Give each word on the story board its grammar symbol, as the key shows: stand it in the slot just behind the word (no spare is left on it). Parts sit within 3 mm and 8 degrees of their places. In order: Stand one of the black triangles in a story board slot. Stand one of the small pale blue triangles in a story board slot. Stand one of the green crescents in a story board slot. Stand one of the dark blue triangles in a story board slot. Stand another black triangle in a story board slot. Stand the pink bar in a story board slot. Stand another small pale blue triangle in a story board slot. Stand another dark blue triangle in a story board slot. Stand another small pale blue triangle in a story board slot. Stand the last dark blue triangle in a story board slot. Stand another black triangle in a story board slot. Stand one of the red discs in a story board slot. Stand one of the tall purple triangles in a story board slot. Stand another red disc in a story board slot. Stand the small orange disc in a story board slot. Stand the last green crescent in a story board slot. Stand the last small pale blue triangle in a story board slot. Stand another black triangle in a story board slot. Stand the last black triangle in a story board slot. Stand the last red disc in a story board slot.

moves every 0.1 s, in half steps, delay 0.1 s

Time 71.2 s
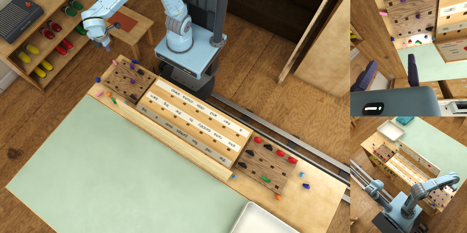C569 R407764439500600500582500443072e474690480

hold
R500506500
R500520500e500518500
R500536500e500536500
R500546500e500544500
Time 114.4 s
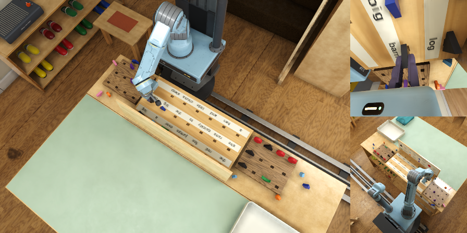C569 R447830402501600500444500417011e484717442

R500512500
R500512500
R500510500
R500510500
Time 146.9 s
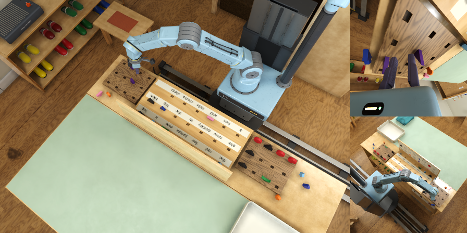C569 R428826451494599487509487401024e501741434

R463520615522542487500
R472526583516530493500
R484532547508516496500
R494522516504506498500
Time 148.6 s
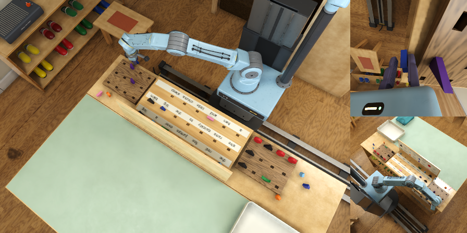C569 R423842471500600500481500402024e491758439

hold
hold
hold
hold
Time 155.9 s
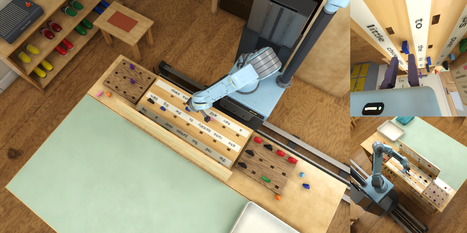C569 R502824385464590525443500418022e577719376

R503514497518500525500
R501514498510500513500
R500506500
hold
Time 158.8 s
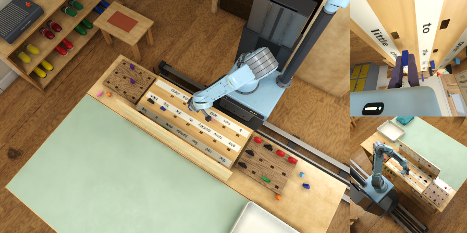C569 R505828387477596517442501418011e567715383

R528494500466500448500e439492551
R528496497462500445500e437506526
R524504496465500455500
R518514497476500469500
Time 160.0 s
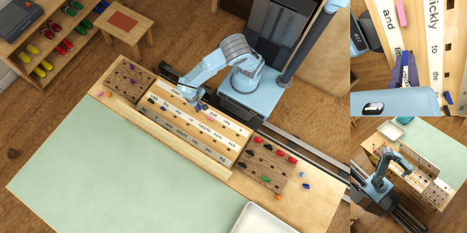C569 R513829386527594481443500418011e547714396

R495508493505500507500
R497508495503500505500
R498508496
R500510500
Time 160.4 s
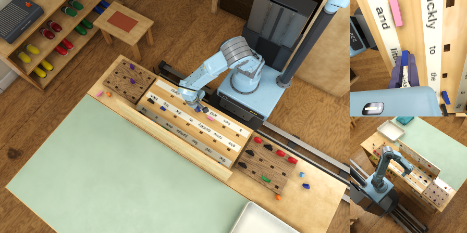C569 R512831385523596484443500418011e547715393

R502510501
R500512500
R500510500
R500512500
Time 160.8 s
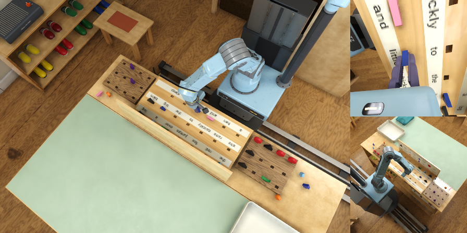C569 R512833385523596483443500418011e546716392

R500512500
R501512498
hold
hold
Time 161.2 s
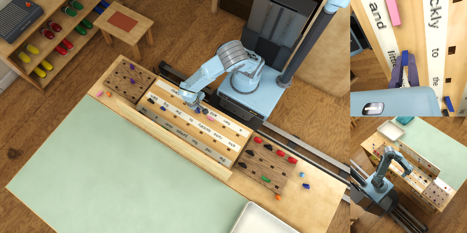C569 R512836385523596484443500418011e544718391

R500502500500500500511
hold
hold
R500500500
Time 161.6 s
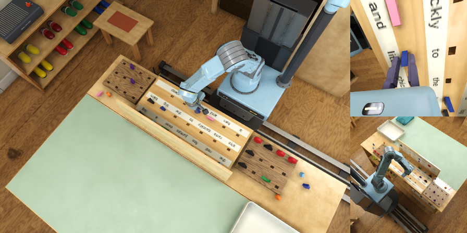C569 R512836385523596484443500418022e544718391

hold
R498498499
R497490497
R498468499
R494448501499498502503
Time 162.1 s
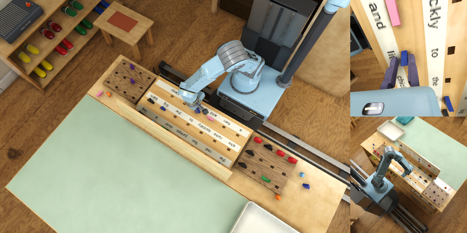C569 R512835385523596484443500418022e545717391

R467446501492486506503
R436458504487474513500
R404478509483462520500
R384494510478454526500
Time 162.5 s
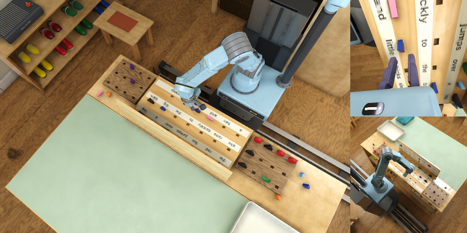C569 R505825385520596481451493413025e548713398

R375504510478452529500
R376504511479452532500
R376504511482450534500
R376504511483452536500
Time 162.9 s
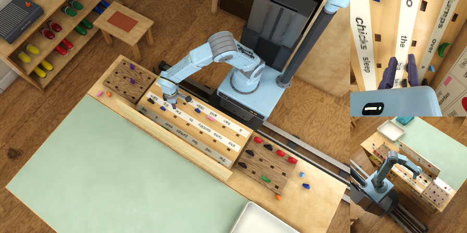C569 R479824388508595471488472405025e533718403

R373504511485452537500
R375502513486452538500
R373502511488452539500
R376502511491456539500
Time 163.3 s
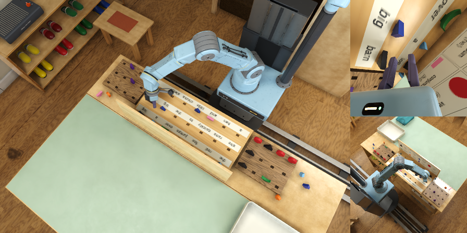C569 R452825390495592462532465412025e518726411

R379504511492458540500e436556535
R390506510492460538500
R420516506494472529500
R453526503496486517500
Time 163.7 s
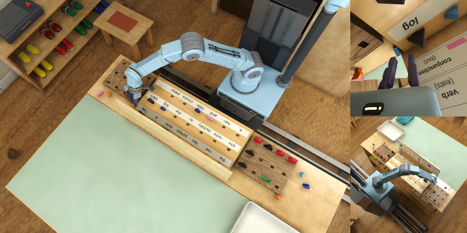C569 R424825393483586452569476432025e502741421

R481518497498494509500
hold
R500500500
hold
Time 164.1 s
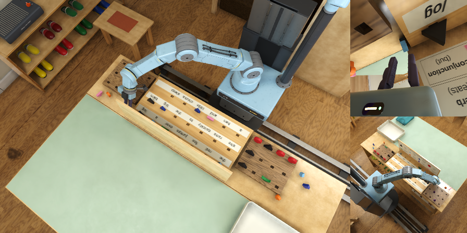C569 R420828394480585451573479435025e500743422

hold
hold
R501512493
R500526484500498500500
R498534483
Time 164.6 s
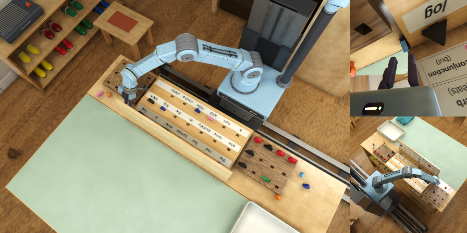C569 R420829393480585451573480435025e500743422

R496532486
R492522494
R492514501500500500475
R493504505
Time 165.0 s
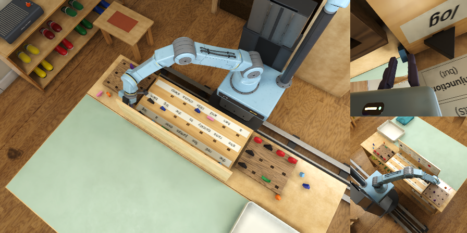C569 R419836390481585451574479436025e497748420

hold
R500502500
hold
hold
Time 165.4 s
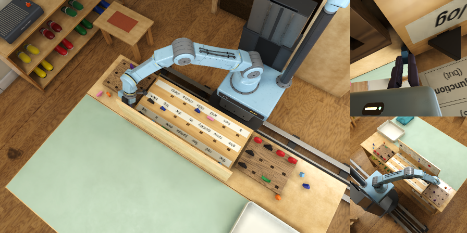C569 R419837391481585451574479436011e497748421

R500496500
R500472500
R503444500
R514426499501504498500
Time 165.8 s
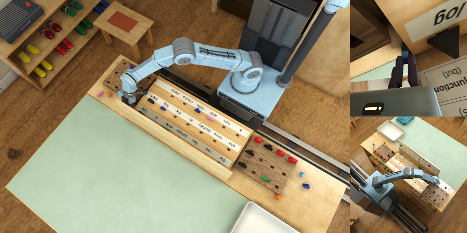C569 R419834391481585451574479436011e497747421

R528428497504510495500
R552450497513530490500
R573476496520550485500
R587492492522558487500
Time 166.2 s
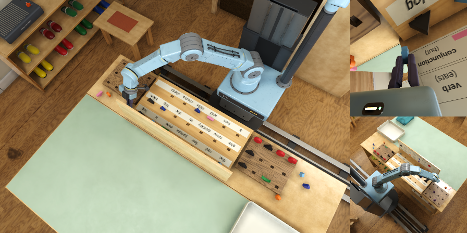C569 R425821391479587456565480427011e507736417

R590500492520560491500
R586502488518556494500
R582502486515554497500
R577502486516552500500e578480432
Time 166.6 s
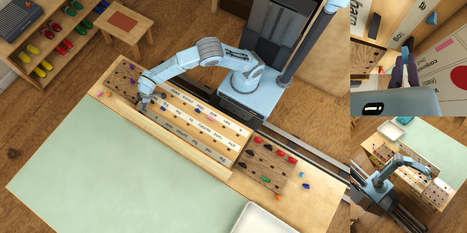C569 R444819388472594480527488405011e525725401

R577504483513552503500e578486438
R575502485513552506500e579492436
R574502483512550507500e579500433
R574502483511550512500e586508428
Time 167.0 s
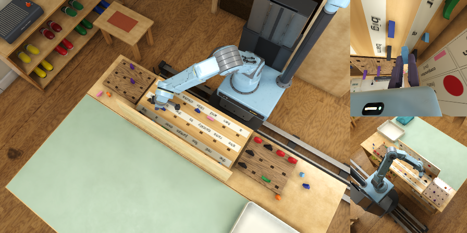C569 R462820385465594503484498401011e546721384

R572504485511548515500e588518425
R572514485511550517500e589532418
R564524486509546518500
R542536491505528512500
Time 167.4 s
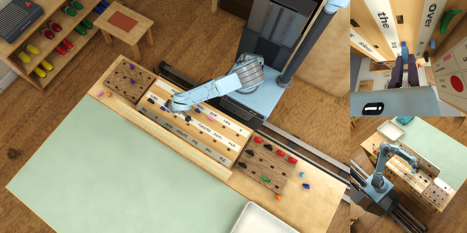C569 R478821381460589524450501414011e565727367

R521540497
R506526499
hold
hold
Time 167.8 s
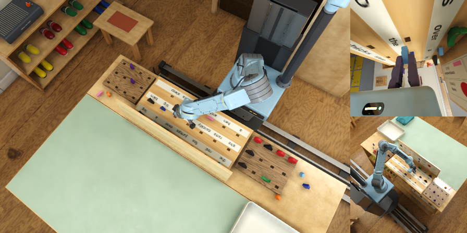C569 R482828380459587528443500418011e566731363

hold
R500504497
R498506496501500498500
R497508495
R497510495
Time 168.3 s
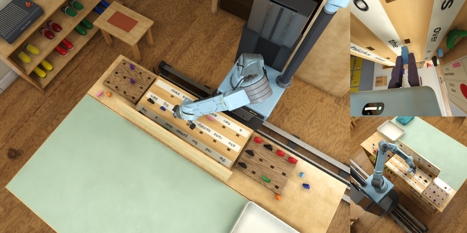C569 R482828380459587529443500418011e566732362

R497510495
R498510496
R500510497
R500510500
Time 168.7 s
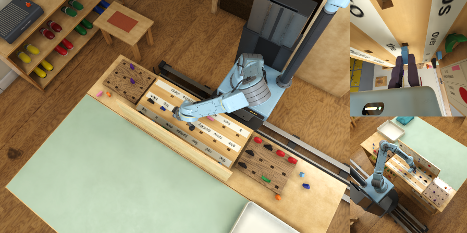C569 R481830379460587529443501418011e564733361

R500510500
R500512500
R500512500
R501512498500500497500
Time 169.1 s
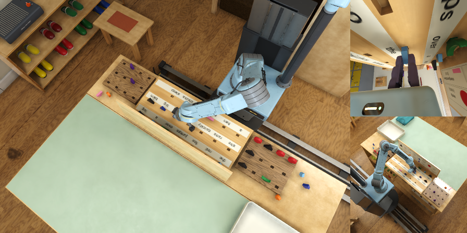C569 R481833379459587529443501418011e563734360

R501512498
R501510498
hold
hold
